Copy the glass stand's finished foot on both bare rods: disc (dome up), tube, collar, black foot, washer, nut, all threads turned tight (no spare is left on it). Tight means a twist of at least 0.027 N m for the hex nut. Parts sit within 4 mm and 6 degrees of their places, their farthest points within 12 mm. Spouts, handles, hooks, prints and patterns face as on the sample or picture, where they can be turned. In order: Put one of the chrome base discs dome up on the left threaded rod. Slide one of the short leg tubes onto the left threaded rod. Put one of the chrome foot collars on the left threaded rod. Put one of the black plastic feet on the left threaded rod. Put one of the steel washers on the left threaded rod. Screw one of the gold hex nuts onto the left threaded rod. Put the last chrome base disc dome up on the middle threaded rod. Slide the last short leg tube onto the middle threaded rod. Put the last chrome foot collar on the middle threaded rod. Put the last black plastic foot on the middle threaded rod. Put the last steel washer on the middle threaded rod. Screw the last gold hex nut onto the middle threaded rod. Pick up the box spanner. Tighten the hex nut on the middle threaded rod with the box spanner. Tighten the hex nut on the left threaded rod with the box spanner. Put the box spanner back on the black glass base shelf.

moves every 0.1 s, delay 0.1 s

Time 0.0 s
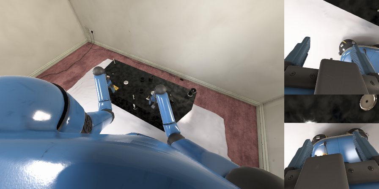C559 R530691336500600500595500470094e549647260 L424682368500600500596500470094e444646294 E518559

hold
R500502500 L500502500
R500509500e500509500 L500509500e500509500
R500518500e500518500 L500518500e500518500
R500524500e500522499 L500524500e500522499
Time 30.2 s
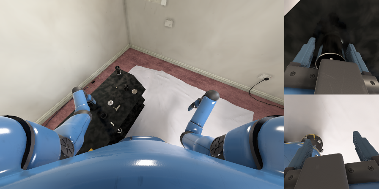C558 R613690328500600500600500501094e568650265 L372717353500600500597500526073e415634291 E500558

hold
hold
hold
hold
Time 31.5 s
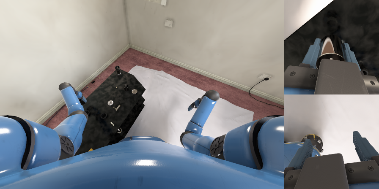C558 R613690328500600500600500501094e568650265 L358699350500600500597500526050e410632289 E500558

L476481495
L484487496
L492494498
hold
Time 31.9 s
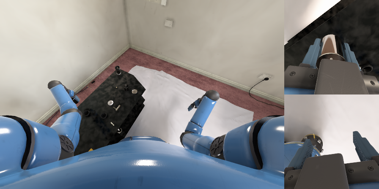C558 R613690328500600500600500501094e568650265 L348692348500600500596500527050e403627290 E500558

hold
hold
B497502502
L500499500 B489507506
B478514511
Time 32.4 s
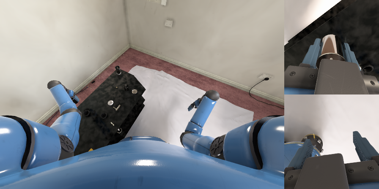C558 R613690328500600500600500501094e568650264 L348692348500600500596500527050e403627290 E500559

B468520517
B461525521
B457527523
B458526522
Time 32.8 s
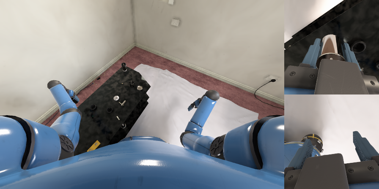C558 R613690328500600500600500501094e568650265 L348692348500600500596500527050e403627290 E500559

B463523520
B471518516
B480512511
B491505505
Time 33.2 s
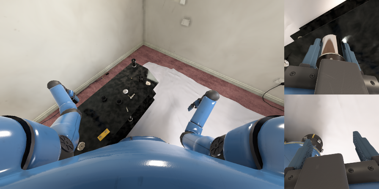C558 R613690329500600500600500501094e568650265 L348692348500600501596500527050e403628290 E500558

B495504503
B490509507
B480518513
B471525518
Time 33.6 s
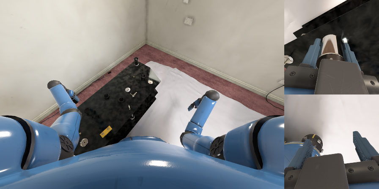C559 R612691327500600499600500501094e567650263 L347691347499600499596501527050e402627289 E500559

B464530521
B462531523
B464530522
B469526520
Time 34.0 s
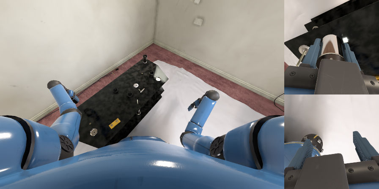C558 R613690329500600500600500501094e567650264 L348692348500600500596500527050e401627288 E500558

B475521516
B483514511
B493506504
hold
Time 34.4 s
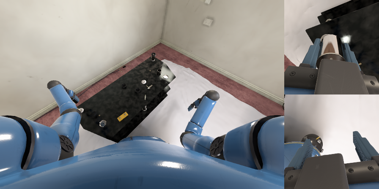C558 R613690329500600500600500501094e569650265 L348692348500600501596500527050e404628291 E500558

hold
hold
hold
hold
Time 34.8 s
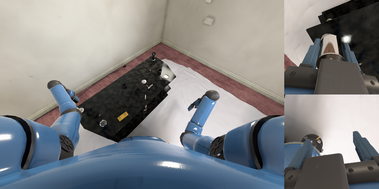C559 R612691328500600500600500501094e568650264 L348692347500600500596500527050e403627290 E500559

hold
hold
hold
hold
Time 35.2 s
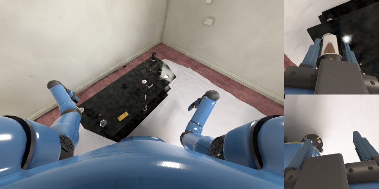C558 R613690328500600500600500501094e568650265 L348692348500600500596500527050e403627290 E500558

L498500496500499500500
L496500493
hold
L500500498
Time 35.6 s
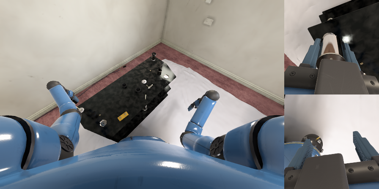C558 R613690328500600500600500501094e568650265 L347692346500600500596500527050e403628289 E500558

hold
hold
L502500492
L505503484
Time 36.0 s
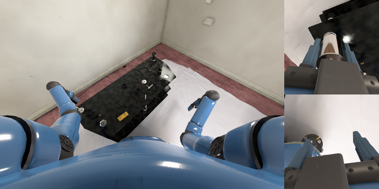C558 R613690328500600500600500501094e568650265 L347692345500600500596500527050e404629288 E500558

L507511479
L507520479
L504532487
L501539497
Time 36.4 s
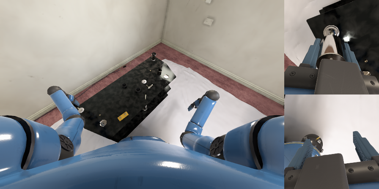C558 R613690328500600500600500501094e568650265 L350697338500600500596500528050e407635282 E500558

L500537500
L500529500
L500519500
L500511500
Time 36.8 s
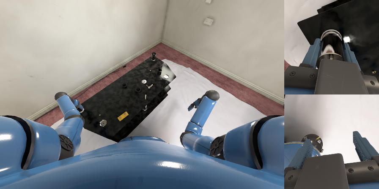C558 R613690328500600500600500501094e568650265 L350713336500600500596500527050e406633283 E500559

L500505500
hold
hold
L500500500500500500522
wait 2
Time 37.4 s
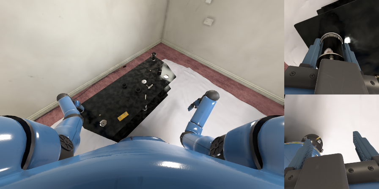C558 R613690328500600500600500501094e568650265 L350716337500600500596500527050e405632284 E500558

hold
hold
hold
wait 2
L500493500
